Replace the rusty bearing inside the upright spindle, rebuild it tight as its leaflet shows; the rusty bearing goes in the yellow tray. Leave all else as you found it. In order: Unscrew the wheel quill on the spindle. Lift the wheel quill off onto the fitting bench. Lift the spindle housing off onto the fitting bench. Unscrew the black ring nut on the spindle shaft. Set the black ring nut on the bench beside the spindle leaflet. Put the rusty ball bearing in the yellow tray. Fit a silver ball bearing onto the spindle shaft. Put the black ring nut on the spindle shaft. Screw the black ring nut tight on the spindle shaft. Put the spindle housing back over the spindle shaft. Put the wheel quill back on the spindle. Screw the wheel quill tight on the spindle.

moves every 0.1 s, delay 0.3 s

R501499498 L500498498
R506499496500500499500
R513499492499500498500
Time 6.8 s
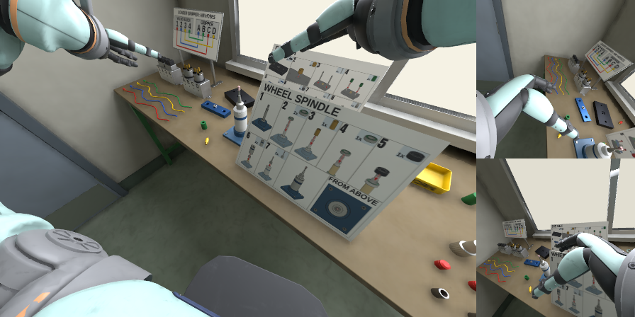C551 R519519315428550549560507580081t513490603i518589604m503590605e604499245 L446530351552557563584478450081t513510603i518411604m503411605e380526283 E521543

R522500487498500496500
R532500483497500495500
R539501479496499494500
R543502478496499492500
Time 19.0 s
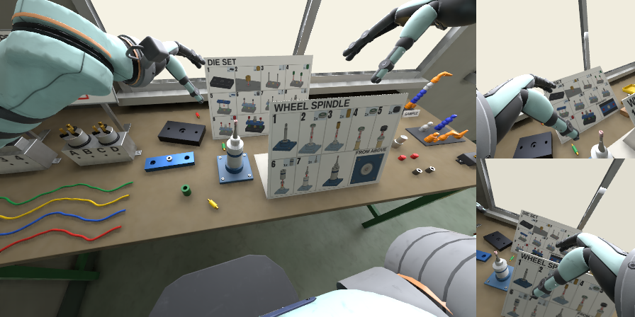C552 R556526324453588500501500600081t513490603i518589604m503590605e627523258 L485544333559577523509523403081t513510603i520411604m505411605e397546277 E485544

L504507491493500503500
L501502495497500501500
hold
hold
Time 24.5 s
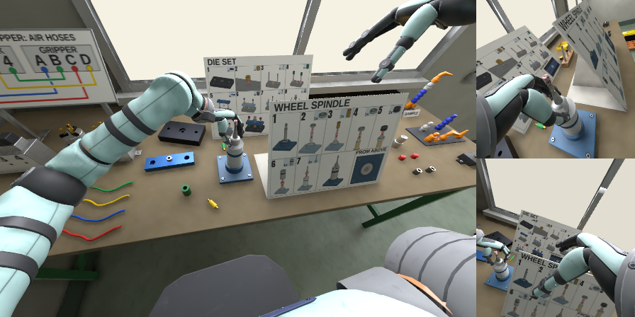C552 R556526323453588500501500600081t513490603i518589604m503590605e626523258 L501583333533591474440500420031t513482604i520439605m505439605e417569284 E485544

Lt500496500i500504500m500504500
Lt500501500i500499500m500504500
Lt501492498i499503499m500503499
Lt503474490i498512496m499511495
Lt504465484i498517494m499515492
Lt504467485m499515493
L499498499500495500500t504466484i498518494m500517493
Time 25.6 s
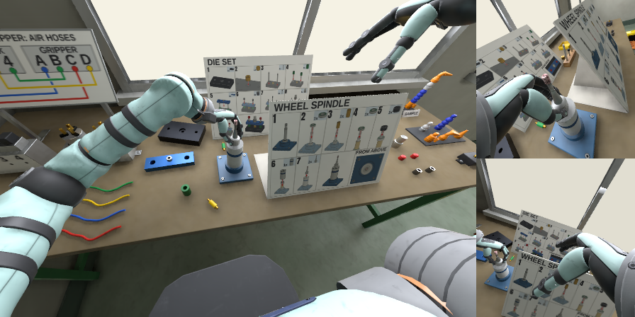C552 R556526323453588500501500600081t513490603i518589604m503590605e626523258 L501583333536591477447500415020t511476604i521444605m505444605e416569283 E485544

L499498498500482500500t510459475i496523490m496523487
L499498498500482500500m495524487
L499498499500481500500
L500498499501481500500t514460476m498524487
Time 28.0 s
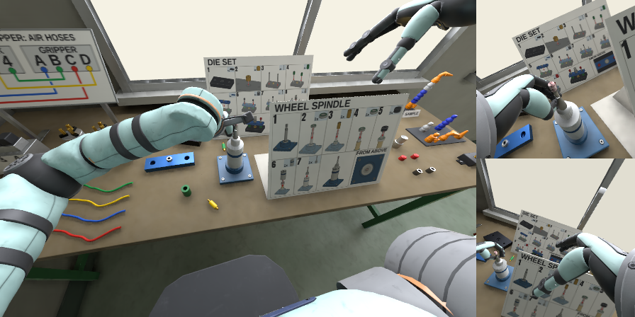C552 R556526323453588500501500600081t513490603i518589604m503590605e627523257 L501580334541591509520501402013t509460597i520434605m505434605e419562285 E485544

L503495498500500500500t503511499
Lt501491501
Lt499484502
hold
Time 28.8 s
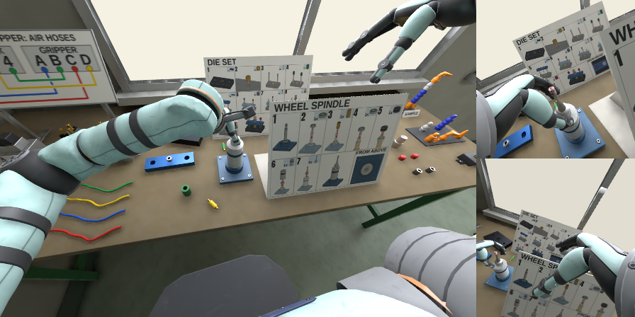C552 R556526323453588500501500600081t513490603i518589604m503590605e627523258 L502578333542591508519500402049t514492604i520431605m505431605e419561286 E485544

hold
hold
hold
hold
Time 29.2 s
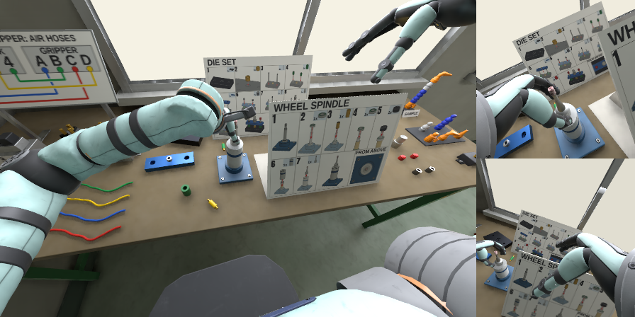C552 R555526324453588500501500600081t513490603i518589604m503590605e626523258 L501577333541591508519500402048t513491604i520431605m505431605e419561287 E485544

L500499498t500498500i500503500m500502500
L500501498t500497500i500502500
L500504499t500491499i500504500m500505499
L499506499t500498500i500501500m500501500
L499508499
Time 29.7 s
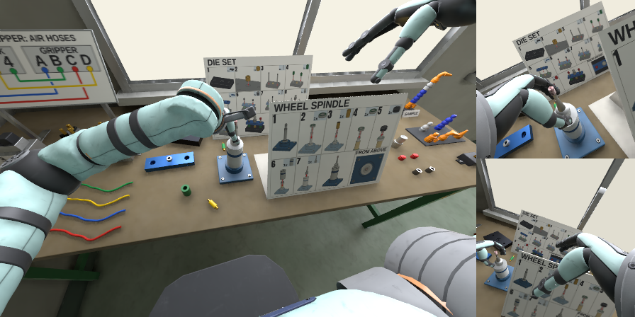C552 R556526324453588500501500600081t513490603i518589604m503590605e626523258 L502578333541591508519500402045t513489604i520432605m505432605e419561287 E485544

L499508498500501500500t500502500m500499500
L499506499500508500500i500501500m500501500
L499505499500515500500
L499502500500518500500
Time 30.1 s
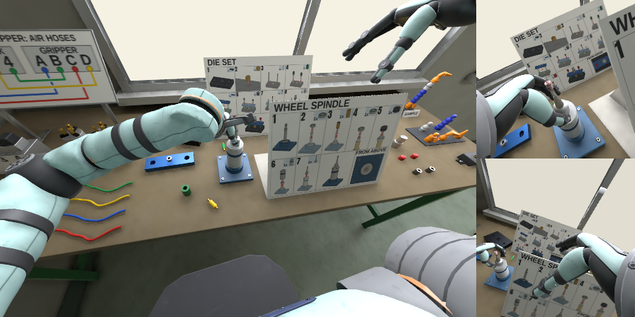C552 R556526324453588500501500600081t513490603i518589604m503590605e626523258 L502582333541591508519500402041t513487604i520434605m505433605e419564286 E485544

L499499500500518500500
L499498500500518499500
L499498499500518499500
L499499499500518500500
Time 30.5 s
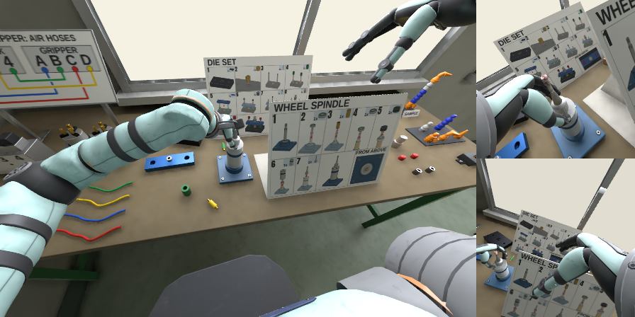C552 R556526324453588500501500600081t513490603i518589604m503590605e626523258 L502584333541591497494500400040t513487604i520435605m505435605e416567284 E485544

L500498500500518500500
L500498500501518500500
L499498499501518499500
L499498499500518499500
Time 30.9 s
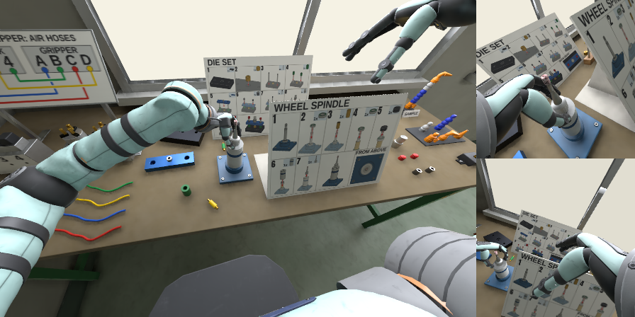C552 R556526324453588500501500600081t513490603i518589604m503590605e626523258 L502583333539591486466500406040t513487604i520435605m505435605e414568283 E485544

L500499499500517500500
L500498499500511500500
hold
hold
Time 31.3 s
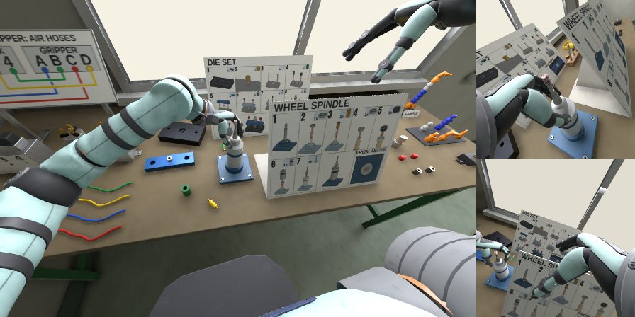C552 R556526323453588500501500600081t513490603i518589604m503590605e627523258 L502583333535591476442500418040t513487604i520435605m505435605e416568284 E485544

hold
L499499499
L499500499
Lt500495500i500505500m500505500
hold
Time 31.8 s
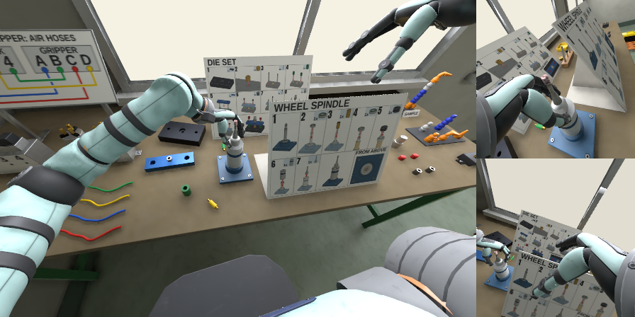C552 R556526323453588500501500600081t513490603i518589604m503590605e626523258 L502583333534591475440500420040t513487604i520435605m505435605e416568284 E485544

Li500505500m500505500
Lt500496500i500505500m500505500
Li500505500m500505500
Lt500497500i500505500m500505500
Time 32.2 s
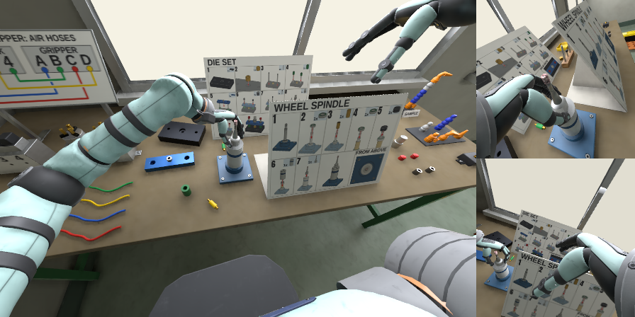C552 R556526323453588500501500600081t513490603i518589604m503590605e626523258 L502584333534591475440500420031t513483604i520439605m505439605e416568284 E485544

Lt500497500i500505500m501500500
Lt500497501i500500499m500499500
Lt500499501i500499500
Lt501484495i499509497m499510496
Lt503467485i497520494m499519492
Lt506457474i496526489m499525488
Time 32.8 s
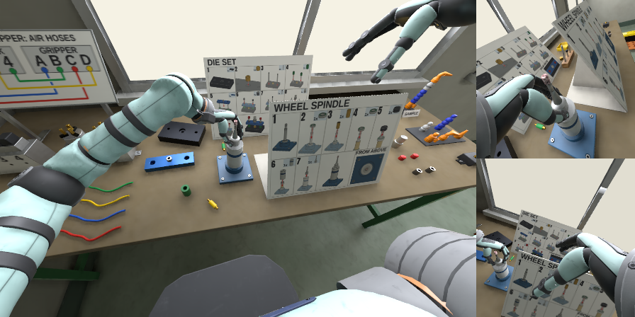C552 R556526323453588500501500600081t513490603i518589604m503590605e626523258 L502584333534591475440500420025t513479605i520443605m505441606e416568284 E485544

L499498499500496500500t506459475
L499498498500488500500t506458474i496525488m499524488
L499498498500483500500i494524489m499524488
L499498498500482500500
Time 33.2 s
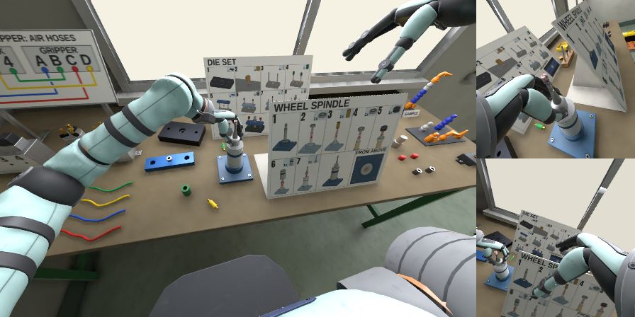C552 R556526323453588500501500600081t513490603i518589604m503590605e626523258 L502584333534591475442500419019t513476604i522446605m505444605e416568284 E485544

L499498499500482500500
L498498499500482500500e500500500
L498499499500481500500t513459475m497526486
L498499500500481500500
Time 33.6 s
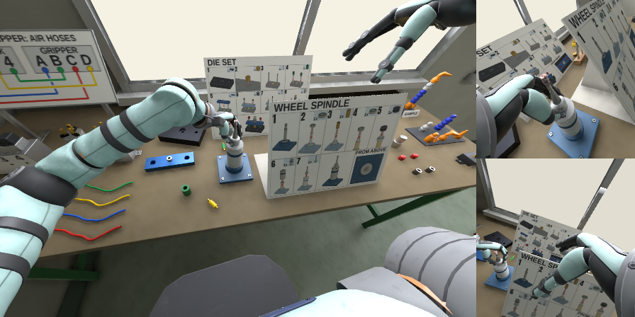C552 R556526324453588500501500600081t513490603i518589604m503590605e626523258 L502584333539591485465500406018t507475603i522447605m506443606e414567284 E485544

L497499500500481500500
L497499500501481500500t518460475m496527485
L497499500501481500500
L497499500501481500500t518459474i494523488m496528484
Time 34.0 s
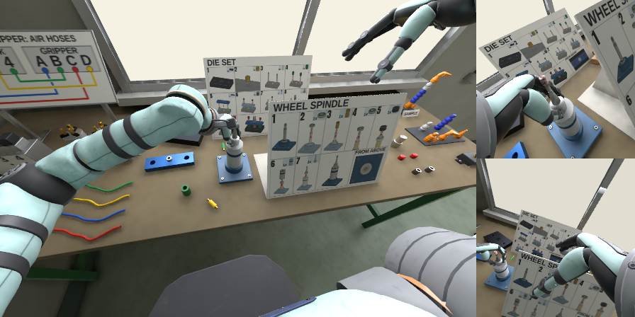C552 R555526324453588500501500600081t513490603i518589604m503590605e626523259 L502584333542591496492499400017t504474602i522448605m508443606e415566285 E485544

L498499500501485500500
L499498499t512457473m497524487
hold
hold
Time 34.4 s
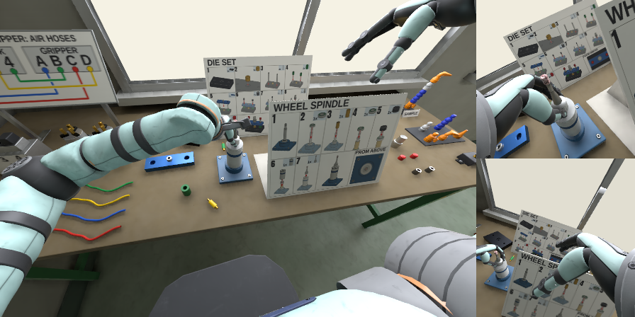C552 R555526324453588500501500600081t513490603i518589604m503590605e626523258 L501584334541591508518500402019t514478604i521447605m506446605e418563286 E485544

Lt507455472m498521488
hold
hold
Lt503474490i497513495m499512495
Lt500501500i500501500m500501500
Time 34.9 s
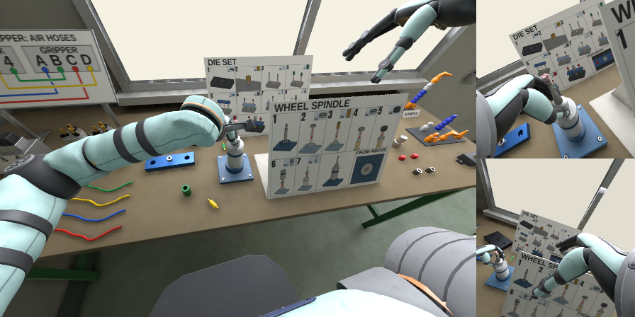C552 R556526324453588500501500600081t513490603i518589604m503590605e627523258 L502584333541591509519501402019t516478604i521447605m506446605e418563286 E485544

Li500499500m500499500
Lt501501500i500499500m500498500
Lt501501500i500498500m500498500
Lt501501500i500497500m500497500
Lt499507500i500491500m500491500
Lt498507500i500491500m500487500
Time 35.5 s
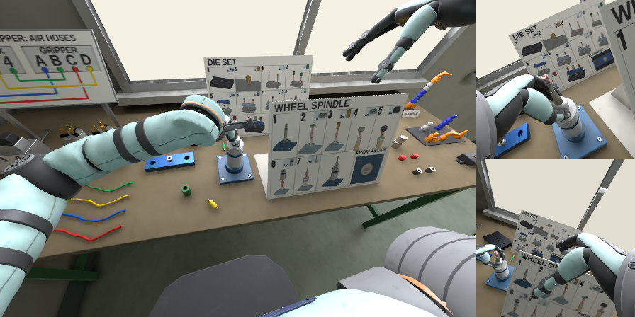C552 R556526323453588500501500600081t513490603i518589604m503590605e627523258 L502584333541591508519501402025t516481605i521445606m506444605e418563286 E485544

Lt497505500i499493500m500492500
Lm500498500
Lt498500500
Lt499499500m500502500
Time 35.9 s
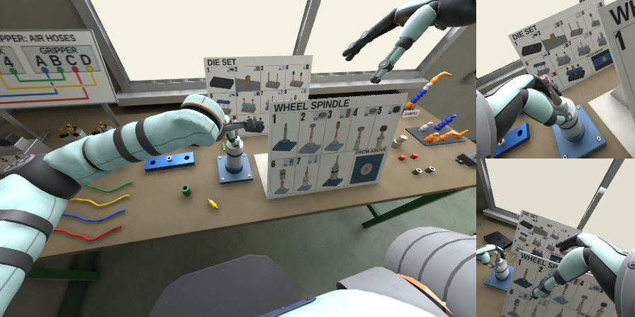C552 R556526324453588500501500600081t513490603i518589604m503590605e626523258 L502584333541591508519500402040t515487605i521436606m506433605e418563286 E485544

L500498499499500504500
L501497499497500511500
L502496499496500517500
L502495499496500519500
L502495499497500519500
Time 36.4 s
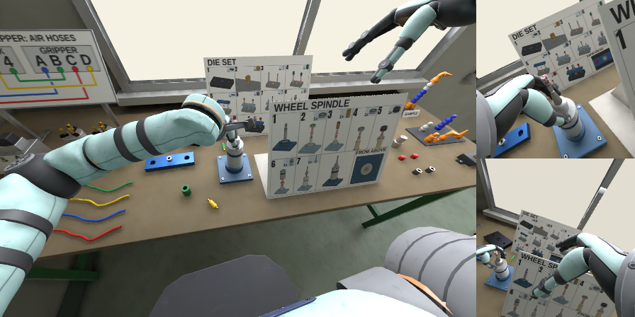C552 R556526324453588500501500600081t513490603i518589604m503590605e627523258 L502584333537593507519500402039t513487605i520435606m506435605e421560287 E485544

L501496499497500519500
L501497498497503514500t500499500i500501500m500502500
L500497498499508507500t500495499i500503499
L499498499500522502500t500498500i500503500
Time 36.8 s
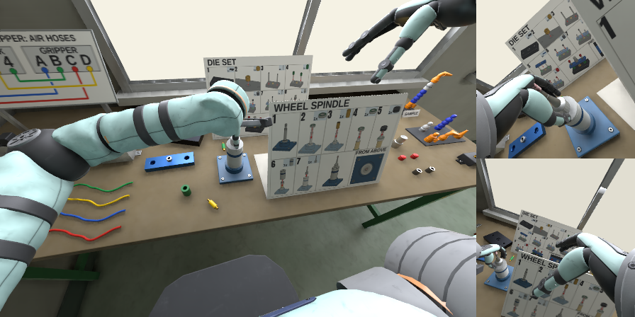C552 R556526324453588500501500600081t513490603i518589604m503590605e626523258 L502583333509600502519500402039t513486605i520435606m506435605e431548291 E485544

L499499499500540500500t500497500i500502500m500501500
L498499498500551499500t500491499i500504500m500505499
L498498499500554499500t500499500i500501500m500501500
L499498499500555499500t500492498i500505499m500504499e491526493
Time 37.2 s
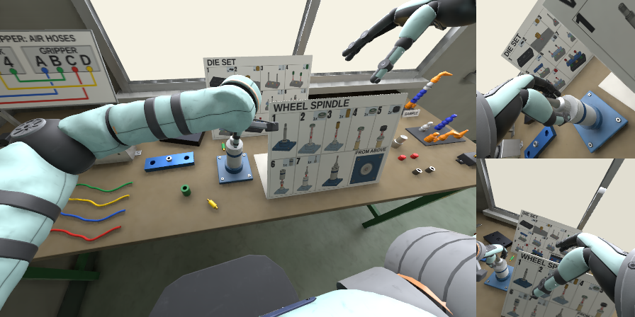C552 R555526323453588500501500600081t513490603i518589604m503590605e626523258 L502582333499600499494499400034t513484604i520438605m506437605e427553290 E485544

L500498499500555499500t500503501i500499500m500500501
L500499499500554499500i500499500
L499498500500554499500
L499498499500555499500e531495507
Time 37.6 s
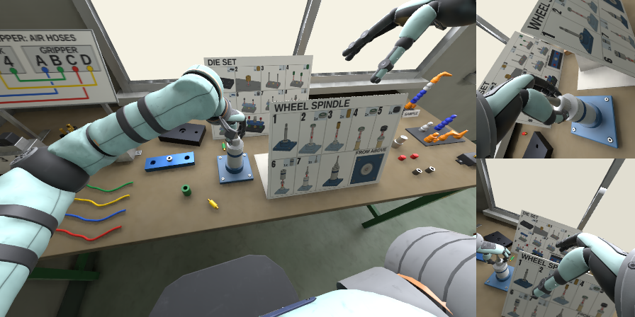C552 R556526323453588500501500600081t513490603i518589604m503590605e627523258 L502582333499600499423499437026t513479604i520441605m506440605e423563287 E485544

L499499499500555499500
L500499498500545499500t500493499i500504500m500506499
L500498498501529500500
L499498498501507501500i500505500m500506500
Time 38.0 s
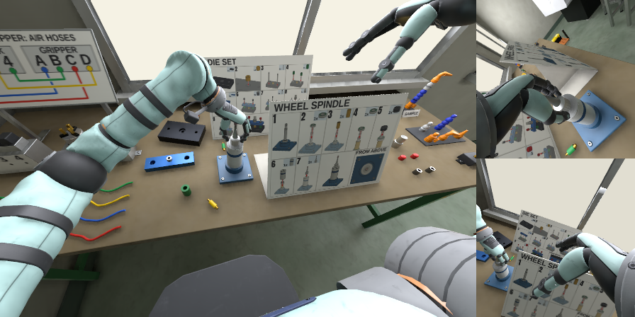C552 R556526323453588500501500600081t513490603i518589604m503590605e626523258 L502582333500600500401500515031t513482605i520439605m506439606e435561290 E485544

L498498498500485501500t499500500i500505500m499500500
L498498499500466500500t500494499i500502500m500502499
L498499499500453500500t501487496i499504498m500506497
L498499499500447500500t502482494i499507497m500509496
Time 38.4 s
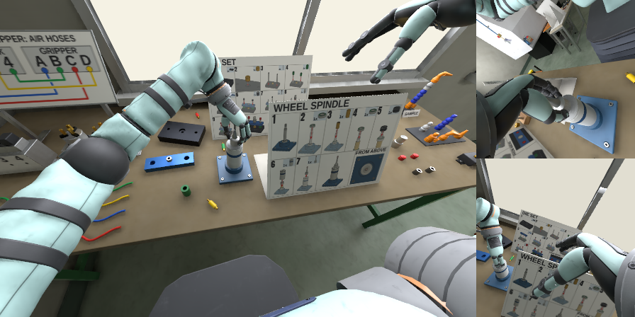C552 R555526323453588500501500600081t513490603i518589604m503590605e626523258 L502582333500600500410500543024t513479605i520443605m506443606e437559290 E485544

L499499499501445500500t502484495e473505493
L500498499501445499500i498509498
L500498499501445499500i498508498
L500498499500445499500e503482504
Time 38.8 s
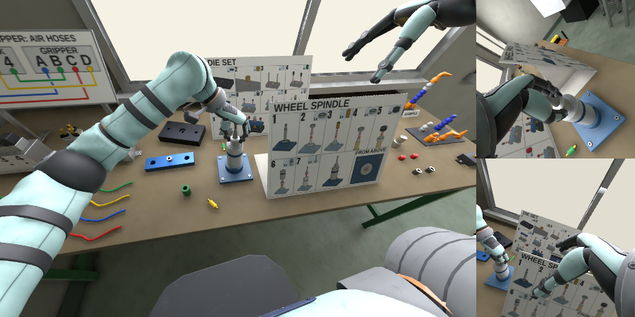C552 R555526324453588500501500600081t513490603i518589604m503590605e627523258 L502583333499600500403499474021t513476604i521443605m506443605e424563288 E485544

L500498499500445499500
L500498499500445500500
L500498500500446500500
L499498500501450500500t501492498i499504499m500504499
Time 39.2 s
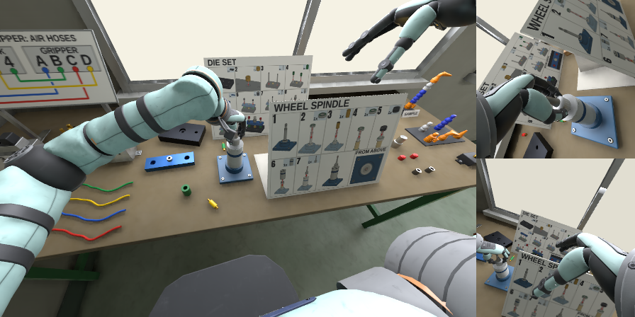C552 R556526324453588500501500600081t513490603i518589604m503590605e626523258 L502583333499600499455499411021t513477604i520443605m505444604e424555289 E485544

L499498500501459501500t500499500i500499500m500499500
Lt501500500i500498500
L498498499500508500500t501500500i500497500m500498500
L498499498499531500500t501501500i500497500m500497500
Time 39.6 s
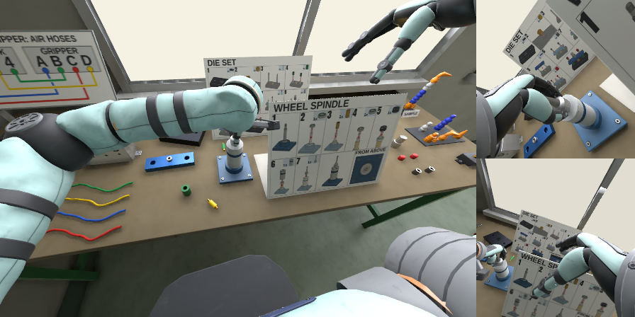C552 R555526324453588500501500600081t513490603i518589604m503590605e626523258 L502583334500600500529500404021t512478604i520444605m505444604e437541292 E485544

L498499499499546500500i500498500
L499499499499553500500
L499499498500555499500t500500499e474538491
L500499498500556499500
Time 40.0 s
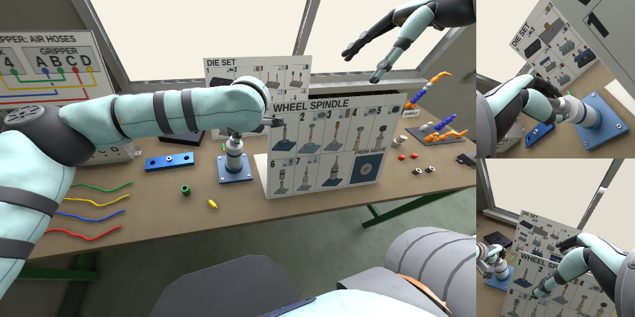C552 R555526324453588500501500600081t513490603i518589604m503590605e626523258 L502582333499600500509500400027t513480604i520441605m505442604e429549291 E485544

L500499499500556499500t500501500
L499498499500556499500m500499500
L499498499500556499500i500499501e515511501
L500498499499555498500m500499501
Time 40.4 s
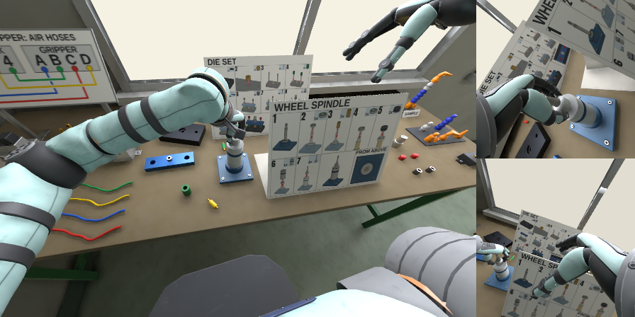C552 R556525323453588500501500600081t513490603i518589604m503590605e627523258 L502582333498600500433499426028t513481604i520440605m505440605e422561287 E485544

L500498499499555499500
L500498499500550499500t500495500i500505500m500504500
L500498498500540499500i500506500m500505500
L499498498500526500500i500506500m500505500
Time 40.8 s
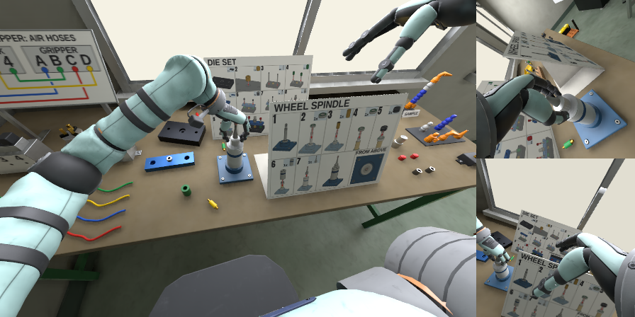C552 R556526323453588500501500600081t513490603i518589604m503590605e627523258 L502582333499600500400499500030t513482604i520439606m505439605e431561289 E485544

L499498498501512500500t500501500i500502500m500499500
Lt500494499i499504499m500502499
Lt501486497i499507498m500505498
Lt502482495i499509497m500508497
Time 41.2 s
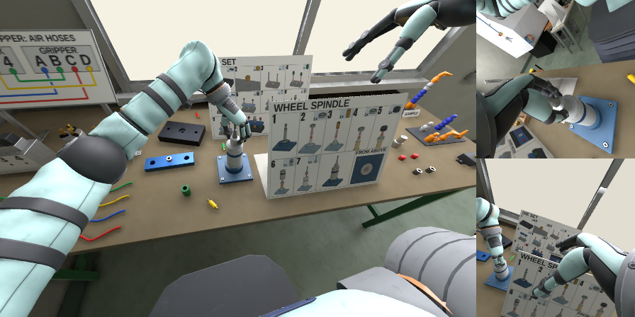C552 R555526323453588500501500600081t513490603i518589604m503590605e626523258 L502582333501600500414501550024t513479605i520443606m505443606e441556291 E485544

L499499499500492500500
L499498499500479500500t502483495i499511497m500509497
L499498498500465501500
L498498498500454500500e467517493
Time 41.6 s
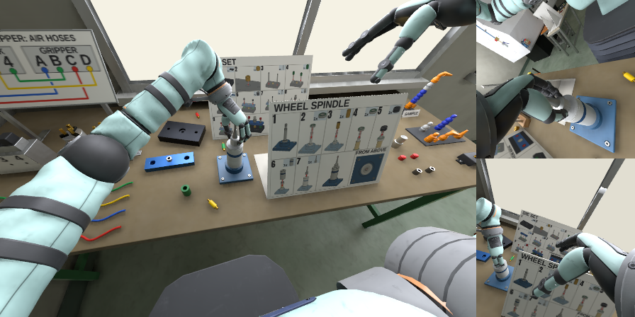C552 R555526323453588500501500600081t513490603i518589604m503590605e626523258 L502582333501600500413500550021t512477604i520443606m506444605e440557291 E485544

L498498498500448499500
L499498499500446499500
L499498499500445499500e481494496
L499498498501445500500
